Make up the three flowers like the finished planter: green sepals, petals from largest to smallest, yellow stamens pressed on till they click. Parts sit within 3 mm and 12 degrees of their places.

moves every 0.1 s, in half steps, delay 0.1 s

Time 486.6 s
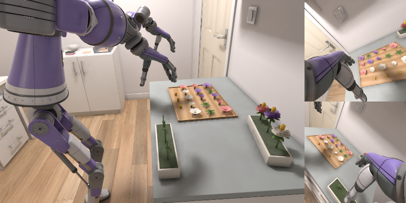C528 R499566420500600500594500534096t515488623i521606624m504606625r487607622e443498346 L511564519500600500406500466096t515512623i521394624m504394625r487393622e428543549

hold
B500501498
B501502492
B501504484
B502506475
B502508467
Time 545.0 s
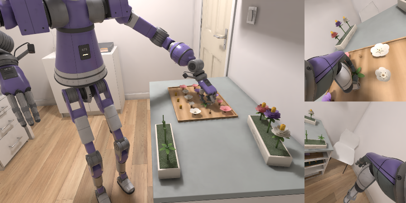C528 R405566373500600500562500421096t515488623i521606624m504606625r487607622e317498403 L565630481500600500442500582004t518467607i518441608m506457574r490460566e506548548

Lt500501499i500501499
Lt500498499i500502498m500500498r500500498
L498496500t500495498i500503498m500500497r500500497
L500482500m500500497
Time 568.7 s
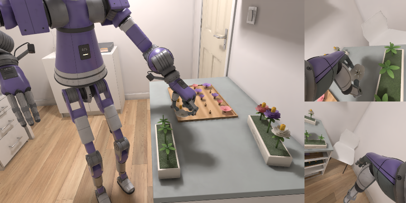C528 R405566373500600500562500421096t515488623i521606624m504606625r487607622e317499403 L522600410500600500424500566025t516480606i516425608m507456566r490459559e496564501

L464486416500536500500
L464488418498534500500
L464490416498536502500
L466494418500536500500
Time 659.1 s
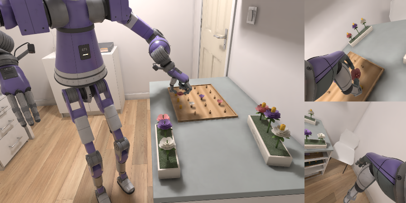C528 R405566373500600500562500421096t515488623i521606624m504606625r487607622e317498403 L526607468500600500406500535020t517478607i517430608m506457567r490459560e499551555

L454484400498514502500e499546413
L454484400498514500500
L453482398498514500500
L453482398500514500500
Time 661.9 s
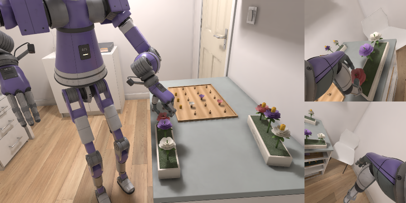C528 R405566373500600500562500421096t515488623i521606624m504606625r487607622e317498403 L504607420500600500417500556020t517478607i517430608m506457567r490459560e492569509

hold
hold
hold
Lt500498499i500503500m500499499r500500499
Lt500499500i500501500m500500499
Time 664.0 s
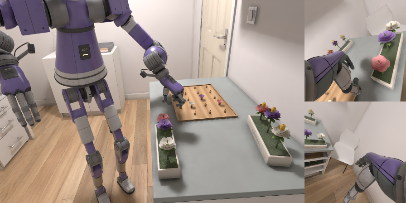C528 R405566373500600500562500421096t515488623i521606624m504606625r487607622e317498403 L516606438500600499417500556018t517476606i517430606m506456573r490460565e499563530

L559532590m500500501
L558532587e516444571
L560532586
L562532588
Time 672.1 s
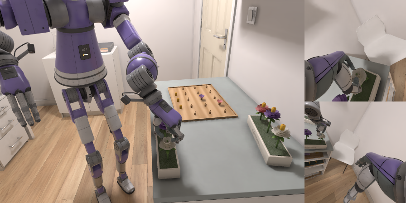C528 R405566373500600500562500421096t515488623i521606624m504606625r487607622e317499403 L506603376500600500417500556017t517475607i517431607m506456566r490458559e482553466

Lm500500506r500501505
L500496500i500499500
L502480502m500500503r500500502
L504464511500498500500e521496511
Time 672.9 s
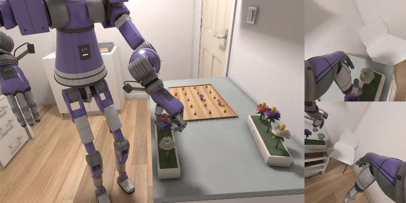C528 R405566373500600500562500421096t515488623i521606624m504606625r487607622e317499403 L508594383500600499416500554021t516478607i517428608m506456574r490460566e489554472

L544514596502490500500
L544522596502488500500
L544524596500488500500e527516587
L544524596500490500500
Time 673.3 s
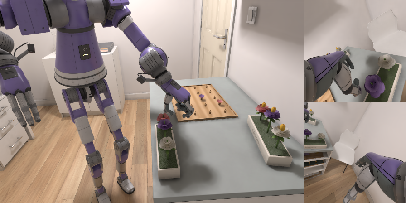C528 R405566373500600500562500421096t515488623i521606624m504606625r487607622e317499403 L518596403500600500412500547021t516478607i517428608m506456574r490460566e495561490

L544524598502490500500
L542528595502488500500
L544526596500488500500
L543524593500490500500
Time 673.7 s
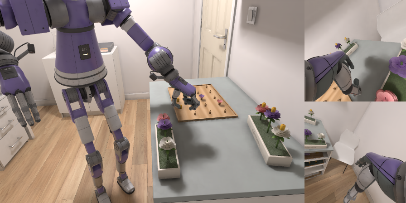C528 R405566373500600500562500421096t515488623i521606624m504606625r487607622e317499403 L527601423500600500408500539021t516478607i517428608m506456574r490460566e500563509

L544524598502490500500e513486587
L544524596500490500500e514480583
L544524596500488500500
L543524593500488500500
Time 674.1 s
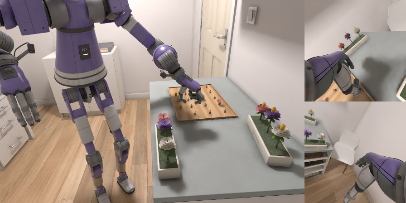C528 R405566373500600500562500421096t515488623i521606624m504606625r487607622e317499403 L535606441500600500406500533021t516478607i517428608m506456574r490460566e502561527

L543524593500490500500
L543524593500490500500
L542524595502488500500
L543524593502488500500e503458559
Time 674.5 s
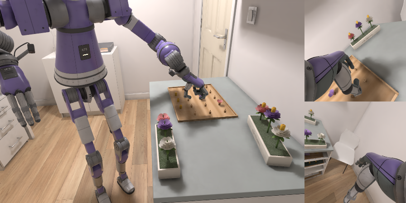C528 R405566373500600500562500421096t515488623i521606624m504606625r487607622e317499403 L545611461500600499403500526021t516478607i517428608m506456574r490460566e503555544

L543524593500490500500
L544524596500490500500
L542526595500490500500
L539526589500490500500
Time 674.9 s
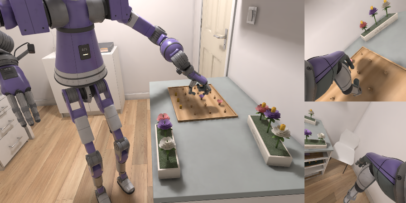C528 R405566373500600500562500421096t515488623i521606624m504606625r487607622e317499403 L554616481500600500402500518021t516478607i517428608m506456574r490460566e503546555

L532526570500492500500
L523524550500494500500
L512520528
L504514513502498500500
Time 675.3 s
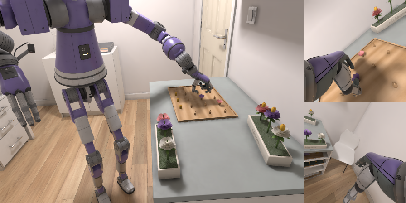C528 R405566373500600500562500421096t515488623i521606624m504606625r487607622e317499403 L562622499500600499401500511021t516478607i517428608m506456574r490460566e502541561

hold
hold
hold
hold
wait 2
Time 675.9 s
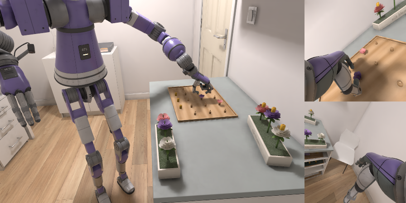C528 R405566373500600500562500421096t515488623i521606624m504606625r487607622e317499403 L563624501500600500401500510021t516478607i517428608m506456574r490460566e502542561

hold
L500512502
L502522502
L502522502
L502516502
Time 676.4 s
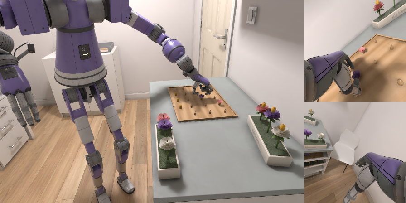C528 R405566373500600500562500421096t515488623i521606624m504606625r487607622e317499403 L563627501500600500401500510021t516478607i517428608m506456574r490460566e501544560

hold
L500502500
hold
Lt501495500i501505500
Li501510500
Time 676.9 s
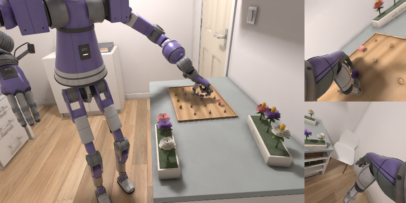C528 R405566373500600500562500421096t515488623i521606624m504606625r487607622e317499403 L563628501500600500401500510021t516478607i517428608m506456574r490460566e500545559

Li501505500
Lt500502500i499500500
Lt500499499i500501499m500500499r500500499
Lm500500497r500500497
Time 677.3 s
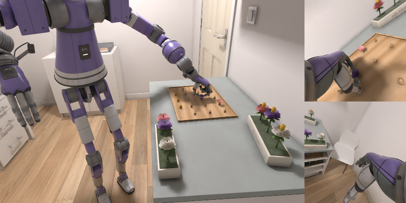C528 R405566373500600500562500421096t515488623i521606624m504606625r487607622e317499403 L563628501500600500401500510016t517476607i517433608m506456574r490460566e500545559

L500494500t500497499i501503499
L500482500t500497499i500504499m500500497r500500497
L495468491m500500497r500500497
L486454474500502500500t500497499i500503499m500500497
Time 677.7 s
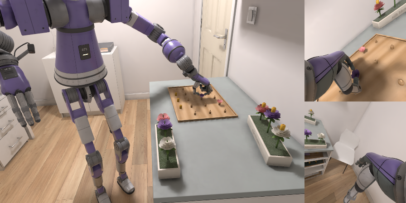C528 R405566373500600500562500421096t515488623i521606624m504606625r487607622e317499403 L563626501500600500401500510014t517475606i517434608m506456570r490460562e501544560

L471452451500508500500m500500497r500499498e512484498
L458458427500512500500i501504499e510502485
L450466412500512500500r500499499e506524471
L448470403500512500500
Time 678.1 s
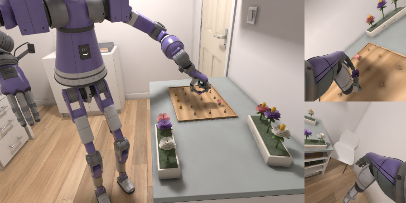C528 R405566373500600500562500421096t515488623i521606624m504606625r487607622e317499403 L557617492500600500401500515014t517474606i517433608m506456567r490459560e503542560

L448472403500514500500
L446474403500514500500
L446474403500514502500
L446474403500514502500
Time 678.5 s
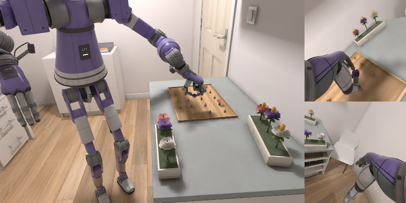C528 R405566373500600500562500421096t515488623i521606624m504606625r487607622e317499403 L545611469500600500403500525014t517474606i518433608m506456567r490458559e503550550

L446474403500514500500
L446476403498512500500e499532423
L446476403498512500500
L447474405500514500500
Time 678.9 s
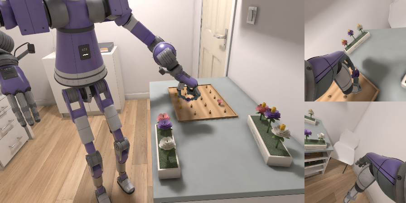C528 R405566373500600500562500421096t515488623i521606624m504606625r487607622e317499403 L534606451500600500406500533014t517474606i518433608m506456567r490458559e502559535

L446474403500514500500
L448474403500514500500
L448474403500514502500
L446474403500514500500e488500407
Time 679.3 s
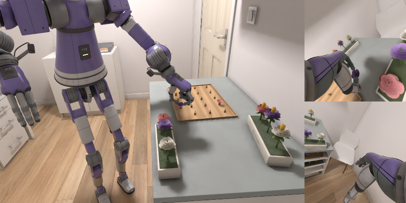C528 R405566373500600500562500421096t515488623i521606624m504606625r487607622e317499403 L522600428500600500410500544014t517474606i518433608m506456567r490458559e500563516

L445476405500512500500e485494409
L446476403498512500500
L450480412500512500500
L458488427500510500500
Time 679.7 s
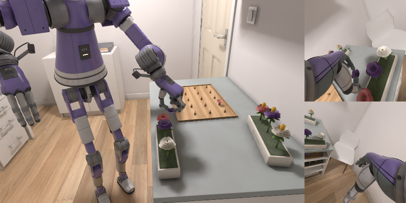C528 R405566373500600500562500421096t515488623i521606624m504606625r487607622e317499403 L510594408500600500415500552014t517474606i518433608m506456567r490458559e497563497

L471498449498508500500
L486506474
L495508491
hold
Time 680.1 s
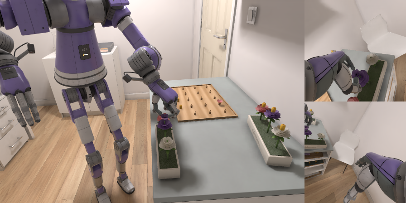C528 R405566373500600500562500421096t515488623i521606624m504606625r487607622e317499403 L505594398500600500417500556014t517474606i518433608m506456567r490458559e492561486

L500502500
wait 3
L500500500
hold
hold
L500502500
L498504500
